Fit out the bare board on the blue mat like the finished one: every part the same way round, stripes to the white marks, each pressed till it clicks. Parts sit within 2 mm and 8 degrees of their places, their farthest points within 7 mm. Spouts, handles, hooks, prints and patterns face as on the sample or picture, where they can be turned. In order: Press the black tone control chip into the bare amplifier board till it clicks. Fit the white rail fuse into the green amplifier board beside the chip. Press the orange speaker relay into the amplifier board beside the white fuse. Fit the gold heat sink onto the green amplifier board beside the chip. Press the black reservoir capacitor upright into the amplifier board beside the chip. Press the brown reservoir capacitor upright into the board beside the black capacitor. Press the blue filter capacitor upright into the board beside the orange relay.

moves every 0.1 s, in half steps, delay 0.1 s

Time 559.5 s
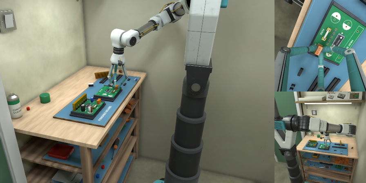C525 R472626547492600499405493530005t500486698i504505696m497505696e552524591

hold
hold
R500510500t500518494i483489492m516489492
R500504500t500499500i500500501m500500501
R500500500i501500500m499500500
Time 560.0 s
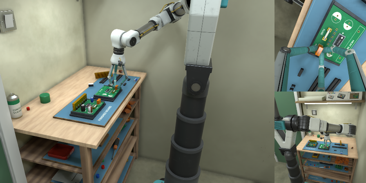C525 R472627547492600499405493530006t500487697i504506697m496506696e552525591

R499498499t500499500i501500500m499500500
R500494497t500499500i501500499m499500499
R503490497t500499500i501501500m498501500
R501484499t500499500
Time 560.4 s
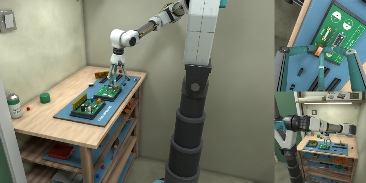C525 R471627547492600499405493530011t500483698i506507697m494507697e552525591

R501474499
R500464497i501500500
R501460496
R501468496
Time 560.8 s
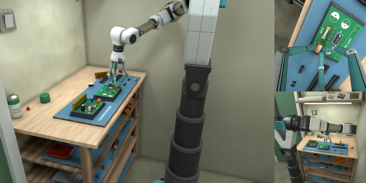C525 R471622548492600499405493530013t500482698i507507697m493508697e553523592

Rt500499501i506502501m494502501
Ri508502502m492502502
Rt500499501m492501502
Ri504501501
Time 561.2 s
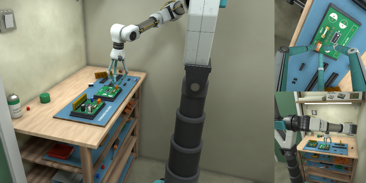C525 R471620547492600499405493530021t500481699i514509699m487510698e553522592

Rt500499501i502501501m497500501
R493496513501484499500t500494500i507503500m494503500
R478492541501458496500t500494500i506503500m494503500
R464490569503434494500e483476503
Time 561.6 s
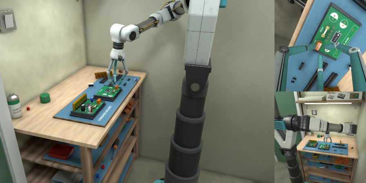C525 R471619549493600499403493525032t500478699i519511699m481511699e553522592

R456488584504420493500e476476501
R456488587503416492500
R456486587503414492500
R455486586502414493500
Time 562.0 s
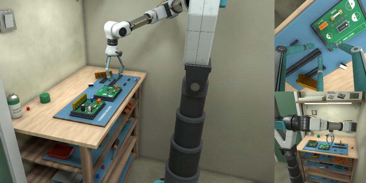C525 R464618563498600499402498480037t500475699i522513699m478512699e549518592

R455486586500414492500
R455486586499414493500
R456486587499416493500
R455486586497416494500
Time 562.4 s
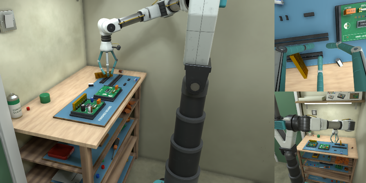C525 R455616580504600498429501430037t500475699i522513699m478512699e540517590

R455486586496414493500
R456494584496416493500e431500475
R459510579494422494500e426506469
R469516560496438496500
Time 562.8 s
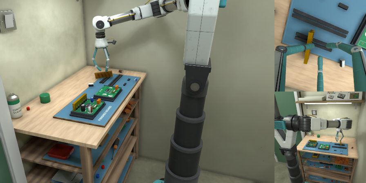C525 R448615593509600498465501406037t500475699i522513699m478512699e532517587

R484512535499462499500
hold
hold
R503496497
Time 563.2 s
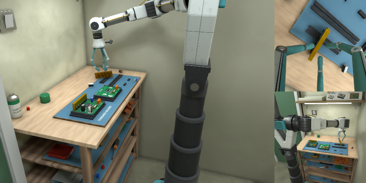C525 R445617600510599498486500401037t500475699i522513699m478512699e525518584

hold
R501498496
R506504497499502504500
R509514497497504508500
